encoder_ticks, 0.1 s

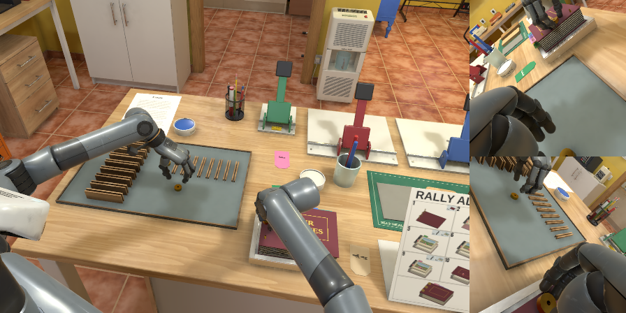R joints 60 60 -58 105 78 -55 5, 615 -104 91, -1 -1 -100, 63 78 -2, 30, tips 17 24 123, 26 70 125, 6 70 124, -13 40 66. L joints 49 58 -40 87 94 -68 -38, 639 227 68, 0 2 -100, -41 91 2, 36, tips 16 -21 124, 26 -73 125, 6 -73 125, -13 -40 66. Torso joints 556. Base. Camera 12 -329 870, 66 37 -65, 50 -86 3
2730,2732,1383,3243,2939,1426,2104,30,17,24,123,26,70,125,6,70,124,-13,40,66,2605,2711,1595,3041,3117,1274,1620,36,16,-21,124,26,-73,125,6,-73,125,-13,-40,66,556,0,0,2048

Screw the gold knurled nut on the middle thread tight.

2753,2677,1428,3112,3170,1334,1698,30,17,24,123,26,70,125,6,70,124,-13,41,66,2605,2711,1595,3040,3117,1274,1620,36,17,-21,124,26,-73,125,6,-73,125,-13,-41,66,555,0,0,2048
